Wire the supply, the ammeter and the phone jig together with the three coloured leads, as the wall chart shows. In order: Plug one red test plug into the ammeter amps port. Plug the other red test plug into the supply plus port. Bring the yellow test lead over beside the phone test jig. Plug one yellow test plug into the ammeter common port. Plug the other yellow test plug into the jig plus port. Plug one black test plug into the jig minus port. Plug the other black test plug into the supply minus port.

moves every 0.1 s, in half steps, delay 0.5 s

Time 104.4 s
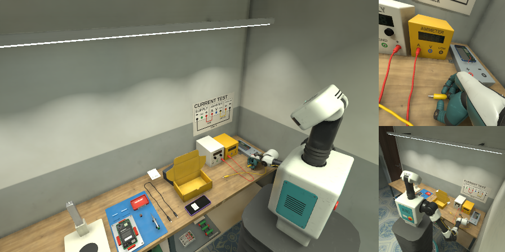C530 R602749525462592494484500599005t518531606i518560608m507543574r490540566l478539559e661682435

Rt502516491i503485490m500500497
Rt502517490i504485489m500500497r500500497l501500497
Rt501514493i502487493m500500497r500500497
Rt500509496i501491496m500500497r500500497l501500498
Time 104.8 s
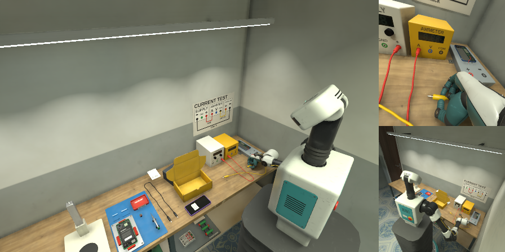C530 R602749525461592494484500599002t517533606i518556608m507543574r490540566l478539559e661682435

Rt500508497i501493497m500500497r500500497l500500498
Rm500500497r500500497l500500498
Rt500510495i502490495m500500497l500500498
R499494497t501513493i503488493m500500497r500501497l500501498
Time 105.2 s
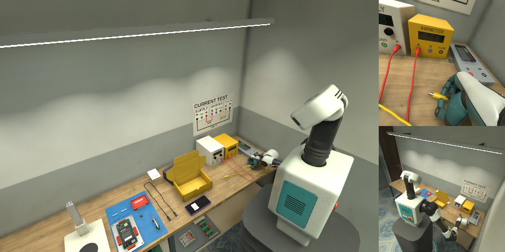C530 R602749525462592494484500599000t518535605i519555607m507543571r490540562l479539556e661682435

R499484497t501515492i503486492m500500497
R498468499500502500500t501513493i503488493m500501498l500501499
R496454502499506502500t500509496i502492496m500501498r499501498l500501499
R491454506497514501500t500508496l500501499
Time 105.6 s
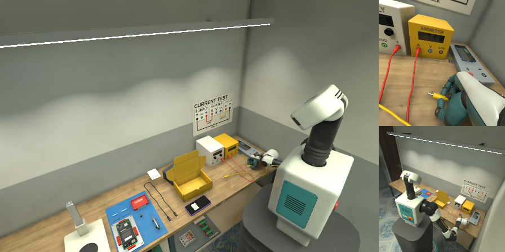C530 R602749525461592494484500599000t518535606i519555607m507543567r490540559l479539553e661682435

R488462512495524501500m500501499r499501499
R482472517493532503500r500502499
R483478520491536504500
R482482522491536504500
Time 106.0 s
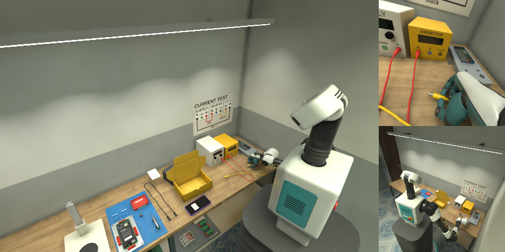C530 R602745525461592494486500599000t518535606i519555608m507544563r490541557l478541552e664680436

R482484522491538504500
R484488523492538502500
R484490523492538502500
R484492526492538502500
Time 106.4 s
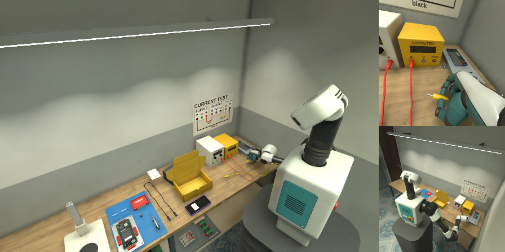C530 R600739528459591497502504600001t518534606i520555608m507545562r490543556l478541551e663680437

R484494526491538504500
R484498526491538504500
R486502527492538502500
R486504527492538502500
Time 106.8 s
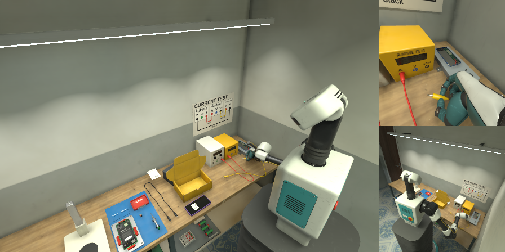C530 R597737534456590503530511595001t518534606i520555608m507545562r490543555l478541551e652685439

R484506526493538503500
R483510525492538505500
R483512525491538504500
R485510521492534502500t502509495i500493496
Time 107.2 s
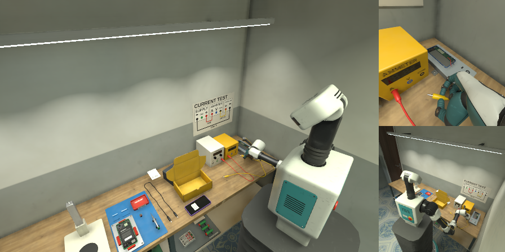C530 R594737540456589509553518583001t518534606i520555608m507545562r490543555l478541551e640688442

R485510517495528501500t502510494i500492495
R491506511496522502500t502509495i500493496
R493502508497514501500
R498498503498508499500
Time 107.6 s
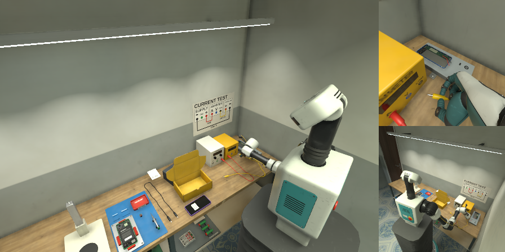C530 R591739545456589515572525565001t518534606i520555608m507545562r490543555l478541551e626688446

R498498499
hold
hold
hold
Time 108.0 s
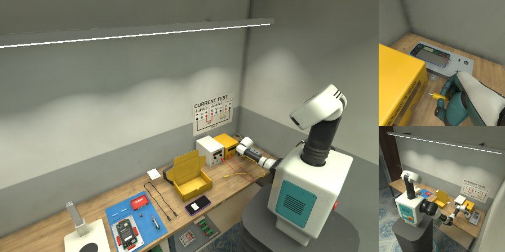C530 R589741549458589519581528552001t519534606i519555608m507545562r490543555l478541551e618686450

hold
hold
R502496497
hold
hold
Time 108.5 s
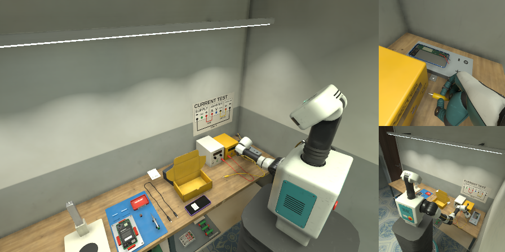C530 R589742549459589519582527550001t519534606i519555608m507545562r490543555l478541551e616686450

hold
R499496497498502499500
R497496501497506498500
R495496504493508496500
R494496506491508495500
R493494508
R493496508
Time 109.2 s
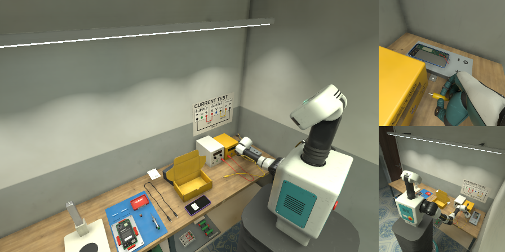C530 R589742549459589519582527550001t519534606i519555608m507545562r490543555l478541551e617686450

R492496509500502500500
R493496508
R493494508
R492492509t501509495i501492496
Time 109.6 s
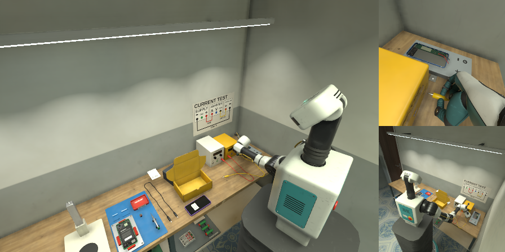C530 R588742550462591516585528545001t519534606i519555608m507545562r490543555l478541551e611682454

R489492510t501511494i501490494
R489492510t502513493i502488493
Rt504515492i503486492
Rt505516491i504485490
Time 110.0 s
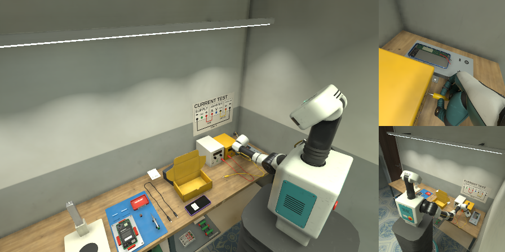C530 R587742552462591516586528544001t518535606i519555608m507545562r490543555l478541551e608680456

Rt505518490i503483489
Ri504483489
hold
R492494505
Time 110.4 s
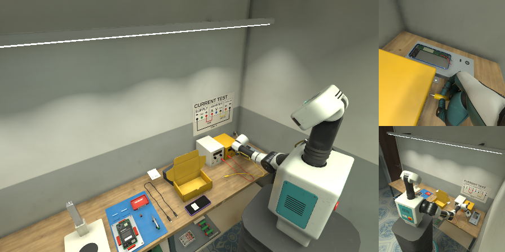C530 R587742552462591516586528544000t516535605i519555608m507545562r490543555l478541551e607679456

R497496501
R500496496
R503498490
R505498489502502501500
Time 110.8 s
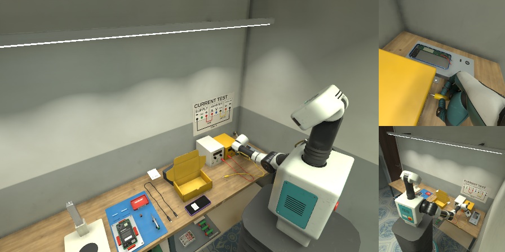C530 R587742552462591516586528544000t516536605i519555608m507545562r490543555l478541551e607679456

R506496487503504502500t504516490i504485490
R506494487503506502500t503512493i502489493l500501499
R505494489504506500500t502507496i501493496m500500499
R502496492504504500500
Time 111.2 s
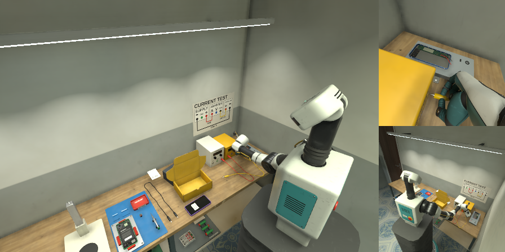C530 R587742552462591517585528544000t517535606i519555608m507545562r490543555l478541551e609681455

Ri500492495
Rm500500501l500500501
R499496497
hold
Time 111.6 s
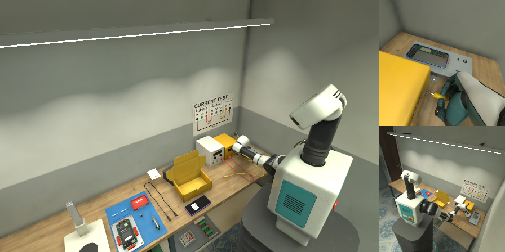C530 R588742550462590520587527542000t519535606i520555608m507545562r490544555l478542550e611683453

hold
R499496497500498500500
R499496497498494499500
R500496500498492499500
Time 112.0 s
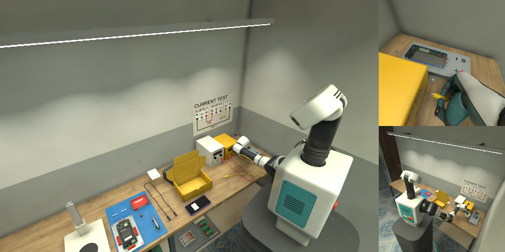C530 R588742550462590521587527541000t519535606i519555608m507545563r490544555l477542551e612684452

R500494500498490499500
R500494500498488499500
R500494500498488499500
R500494500498488499500
R500494500500492500500
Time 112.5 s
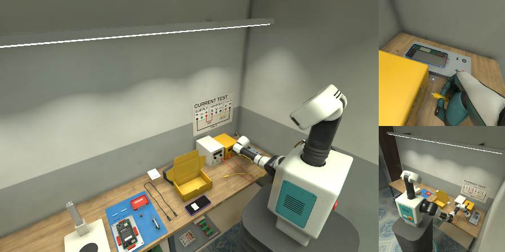C530 R588742550461590520586527543000t519535606i519555608m507545563r490544555l477542551e612683452

R501494498500496500500
hold
hold
hold
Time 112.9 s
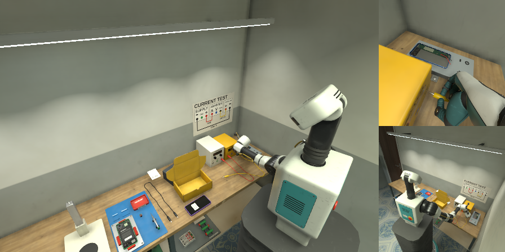C530 R588742550461591515582527550000t519535606i519555608m507545563r490544555l477542551e613683453

R498496499
R497496501502500501500
R495494504
R495494504
R494494506
R494496506
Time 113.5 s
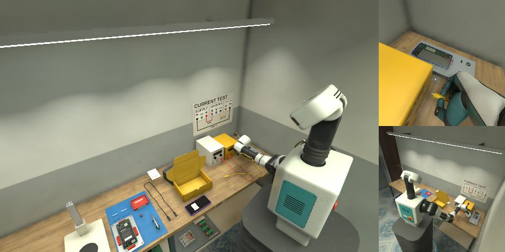C530 R588741550460591514581527552000t519535606i519555608m507545563r490544555l477542551e613683454

R494496506
R493494508
R494494506t501509496i502490494
R494492506t501511495i502489493
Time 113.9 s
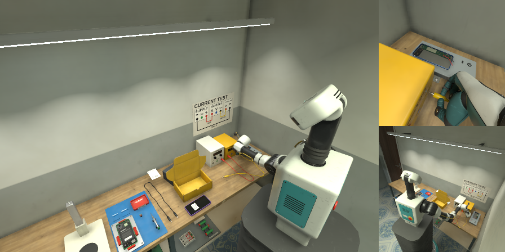C530 R587741552460590515581527552000t519535606i519555608m507545563r490544555l477542551e611682454

Rt502513493i502487491
R495492501t502515492i502485489
Rt503517490i503483488
hold
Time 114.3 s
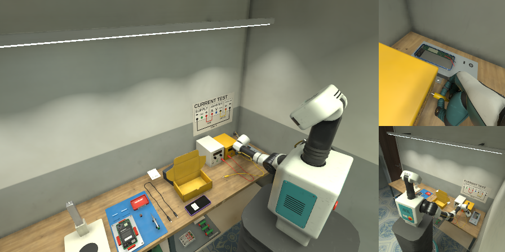C530 R586741553460591514581528552000t518535606i519555608m507545563r490544555l477542551e610681455

hold
Rt502509495i502491494
Rt500501500i500499500
Rt500498500i500502500
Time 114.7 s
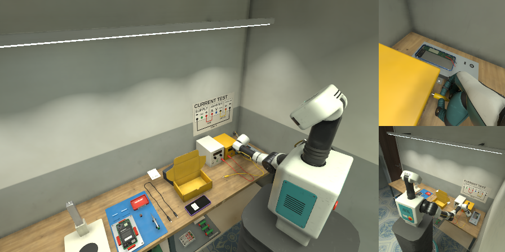C530 R586741554460591514581528552000t517535606i519555608m507545563r490544555l477542551e609680456

Rt500495501i499504500
Rt500493500i499509499m500499503r500499502l500499502
Rt500495500m500499507r500496504l500499503
Rt500499500i499504500m500498507r500498504l501498504
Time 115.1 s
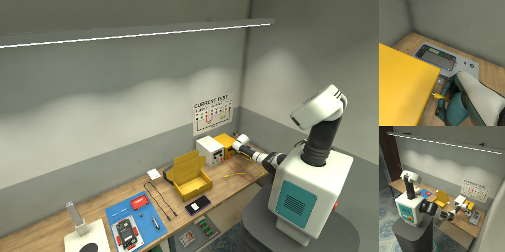C530 R586741554460591515581527552000t518535606i519555608m507545563r490544555l477542551e609680456

Ri500501500m500499507r500499507l501498506
R503498490r500500506
R509500482t500501500m499501503l501499503
R514502473r500500502
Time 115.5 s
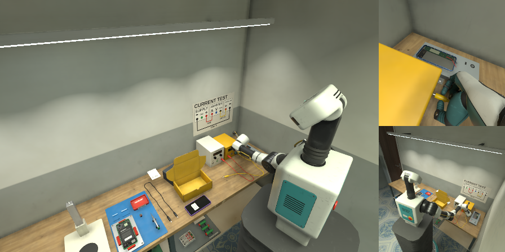C530 R585741554460590515581527552010t517528606i518563608m507544566r490542557l477542553e609680456

R513500471l501500501
R509498477m500500501r500500501
hold
hold
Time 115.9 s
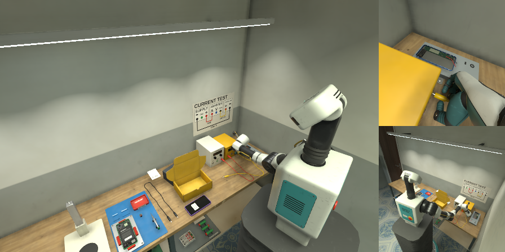C530 R586741553460590515581527552010t517529606i518564608m506543573r490541564l478539558e610681455

hold
hold
Rt500505500i500495500
hold
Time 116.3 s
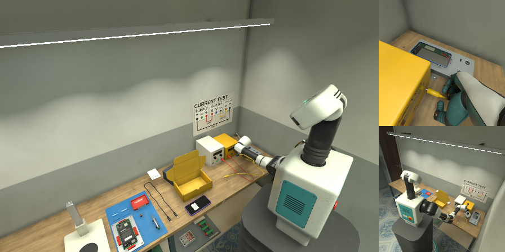C530 R588742549460590515581527552009t517530606i518565608m506543574r490541566l479539559e614684452

Ri500495500
Ri501495500
Rt500501500i501495500
Rt500501500i501495500
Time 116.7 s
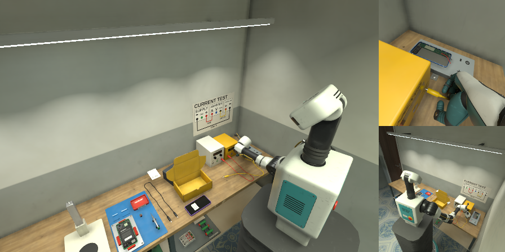C530 R588742549460590515581527552008t517531606i518564608m506543574r490541566l479539559e614684452

Rt500502500i500495500
Rt500503500i500495499
Rt500503500i500495499
Rt500504500i500500499
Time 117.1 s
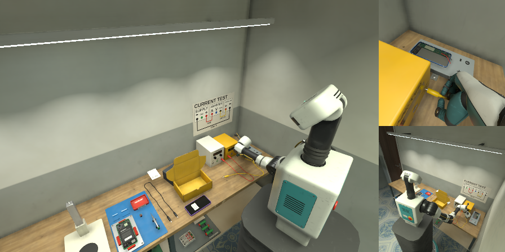C530 R588742549460590515581527552000t517535606i519557608m506543574r490541566l479539559e614684452

Rt501505497i502493496m500500499r500500499l500500499
Rt502511493i503487492m500500497r500500497l500500497
Rt503516489i504482488
Ri503483488m500500497r500500497l501500497
Rt502517489i504483488m500500497r500500497l501501498
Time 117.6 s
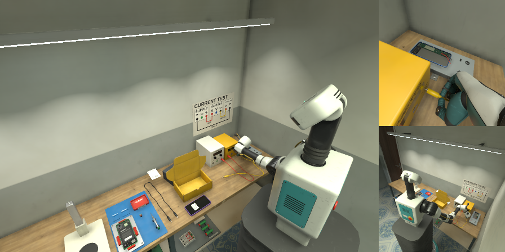C530 R588742549460590515581527552000t517537607i519553609m506543574r490541566l479539559e614684452

R497496501t502518489m500500497l501501498
R495496504i504483488m500500497r500500497l500500498
R492494509i504484488m500500497l500500498
R490494513m500500497r500501497l500500498
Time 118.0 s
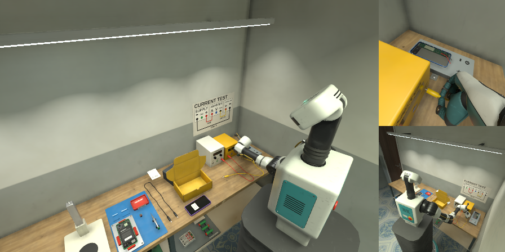C530 R588742549460591515581527552000t518539606i519551607m506543571r490540563l479539557e615684452

R486492515m500500497l500501498
R484490518t503517489i504483488
R480490521m500501498r499501499l500501499
R481494519
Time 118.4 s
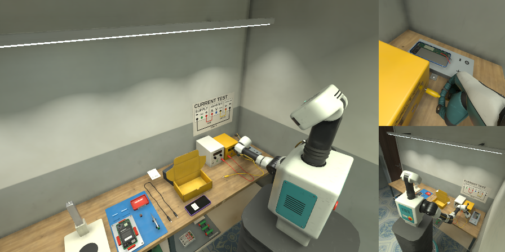C530 R588742549460591515581527552000t518540605i519550607m506544567r490540560l479540554e614684452

hold
Rm500501499r500501499
R483492513
hold
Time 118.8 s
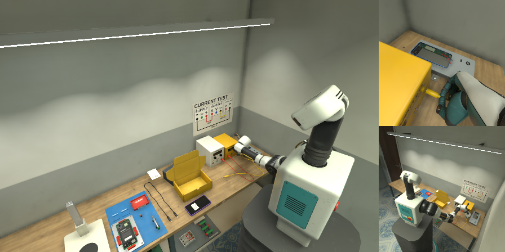C530 R588742550460591514581527551000t517540605i519550607m506544564r490541557l479541552e612682454

hold
R493494503t506514491i504486489m500499501
R501498494t504505497i501497495m500498504r500499502l500500502
R504498493t504493502i499511500m500500506r500498507l500499503
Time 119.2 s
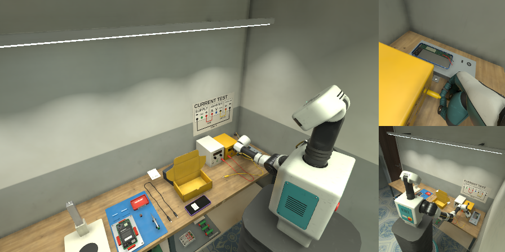C530 R588742551460591515581527551000t514540605i519550607m506545563r490542556l478541551e611682455

Rt503490501i498515501m500499507r500498509l501498507
R505488496t502487502i498515501m500500504
R509478494t501491502i499507501m500500502r500499503
R514462492500498500500t500496501m500500504r500500501l500500502
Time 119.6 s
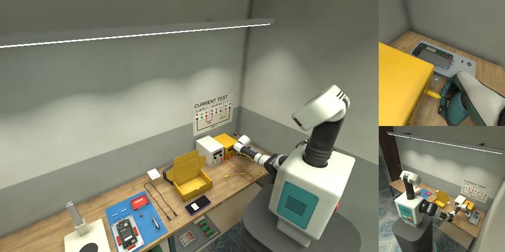C530 R588742551460590515581527552000t514540605i519550607m506545563r490543556l478541551e612683454

R512450488500494500500t499500500i500499500
R503446480503486499500t499501500
R491448469505478499500t500501500
R481452458505470499500
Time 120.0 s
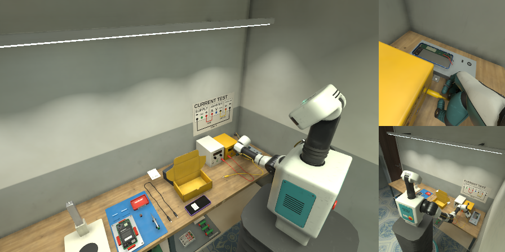C530 R588741551460590515581527552011t518529606i517566608m506544570r490540565l479539558e614683453

R477452453508464498500
R475456449508462498500
R473460448508462498500
R473466448508462498500
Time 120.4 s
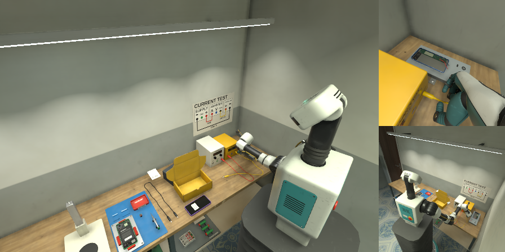C530 R590732548459590513578526557013t517527607i517566608m506543574r490540566l479539560e622685451

R472474450508460498500
R472482450508460498500
R472488450508462498500
R473498448508462498500
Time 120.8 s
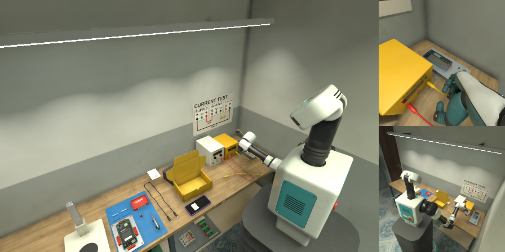C530 R585724539458590509562522575012t517528607i517566608m506543574r490540566l479539560e630689445

R472506450508462498500
R472516450508460498500
R470522449508460498500
R472530450508462498500
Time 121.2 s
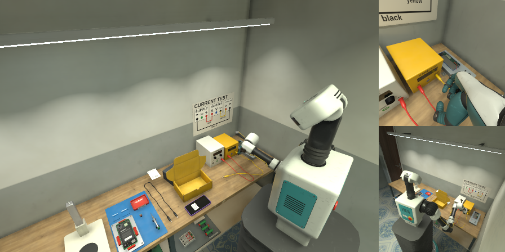C530 R580720529458591503540516590012t517528607i517566608m506543574r490540566l479539560e636691439

R470536449508462498500
R472544450508462498500
R474544451508464498500
R477542458507468500500
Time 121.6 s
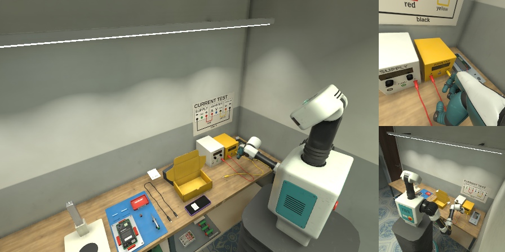C530 R574722519460592497515510598012t517528607i517566608m506543574r490540566l479539560e640693432

R480534464505474499500
R485524475503482499500
R490514485503488499500
R495506492
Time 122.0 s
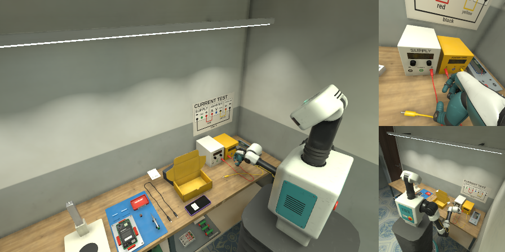C530 R569730509463593492489504599012t517528607i517566608m506543574r490540566l479539560e639696424

hold
hold
hold
hold
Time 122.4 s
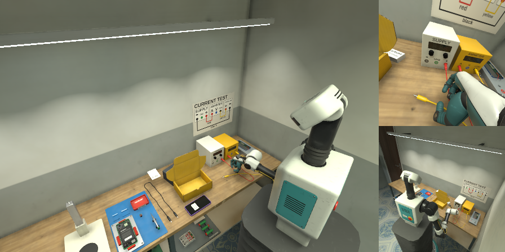C530 R566736503465593490474501597012t517528607i517566608m506543574r490540566l479539560e639697420

hold
R497498501
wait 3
R493504496
R487510494
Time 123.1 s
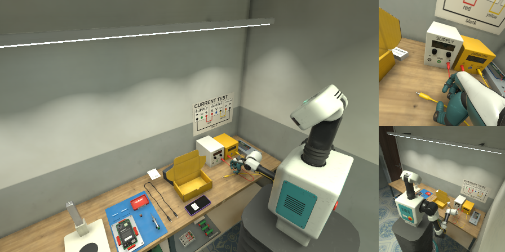C530 R565737502466593490472500596012t517528607i517566608m506543574r490540566l479539560e638697420

R475524492499500502500
R464532490
R462538489499498502500
R466536491
R476530493
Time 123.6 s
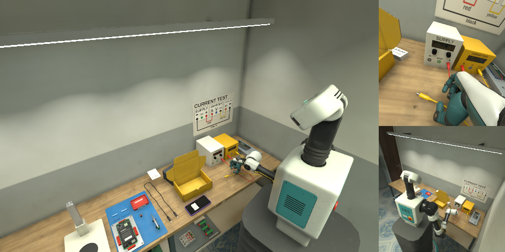C530 R565738502466593490472500596012t517528607i517566608m506543574r490540566l479539560e637698419

R484522495
R493514496
R497508498
hold
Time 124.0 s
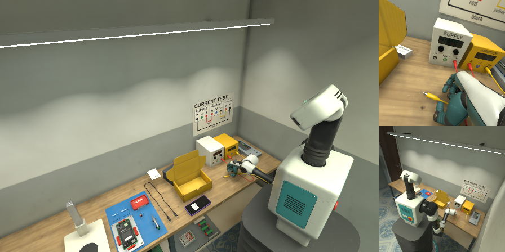C530 R558745500465593489471501596012t517528607i517566608m506543574r490540566l479539560e629700416

R501502498
hold
hold
Rt500504500i501495500
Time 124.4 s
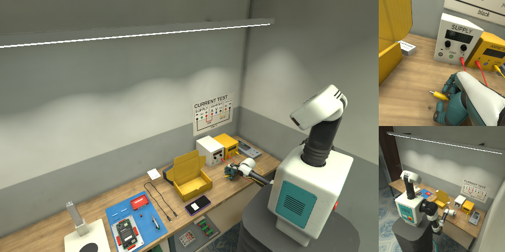C530 R556749500464593489471501596012t517528606i517566608m506543574r490540566l479539560e626700416

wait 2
Rt499503500i500495500
hold
Rt499502500i500495500
R499502497500500500500t500503500i501495500
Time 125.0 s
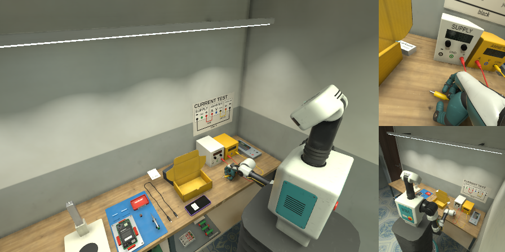C530 R556749500464593489471500596011t518528606i518565608m506543574r490540566l479539560e626700416

Ri500500501
Rt500502498i500497498
Rt501509495i502491494m500500498r500500498l500500498
Rt502515491i504485490m500500497r500500497
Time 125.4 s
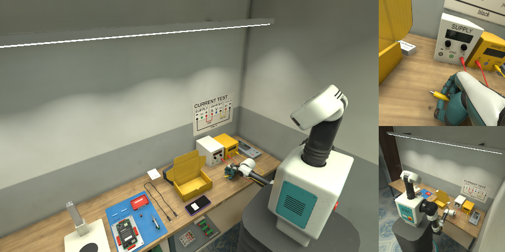C530 R556749500464593489471500596003t518533606i518559608m506543574r490540566l479539560e626700416

Rt502516491i503485490m500500497r500500497l501500497
Rt502517491i503484491m500500497r500500497
Rm500500497r500500497l501501498
Rm500500497r500500497l500500498
